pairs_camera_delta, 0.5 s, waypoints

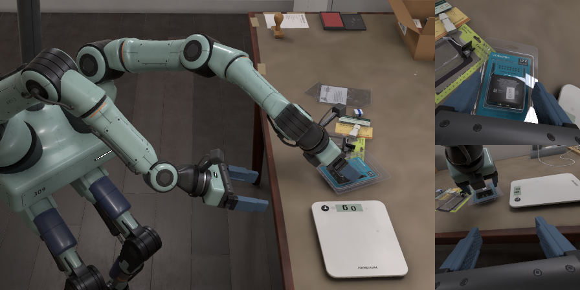R 86 102 1422, 92 17 35, 18 62 -77, 86. L 301 45 1527, 62 42 67, 38 58 -72, 81. Camera 1034, 2 -78 -63

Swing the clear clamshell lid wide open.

R: position x=+0 y=+0 z=+0 | L: position x=+2 y=+3 z=+3 rotation rx=+0.0 ry=+0.1 rz=+0.0 grip=-4
